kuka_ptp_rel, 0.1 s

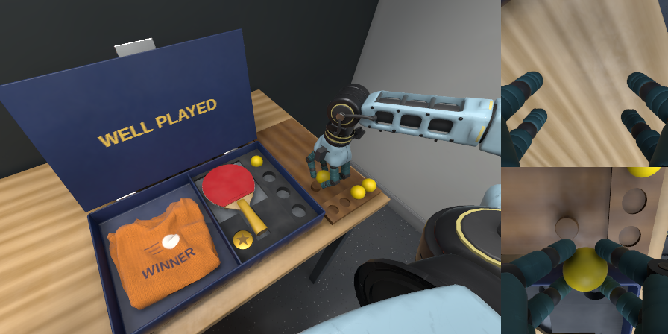R joints 71 93 -85 116 -96 77 23, 366 -424 897, 0 -1 -100, -100 -1 0, 15, tips 19 -15 130, 19 17 131, -19 19 131, -19 -18 131. L joints 84 75 -80 123 91 -94 18, 396 286 991, 0 0 -100, -87 50 0, 69, tips 19 43 131, 19 -42 131, -19 -43 131, -19 43 131. Torso joints 705. Base. Head -32 49. Camera 119 -41 1403, 56 -35 -75, -52 -85 0

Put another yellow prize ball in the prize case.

R: PTP_REL {A1 0.12, A2 -2.19, A3 0.38, A4 -1.16, A5 -0.18, A6 0.66, A7 0.96}
R: GRIP(11.8)
L: GRIP(69.4)
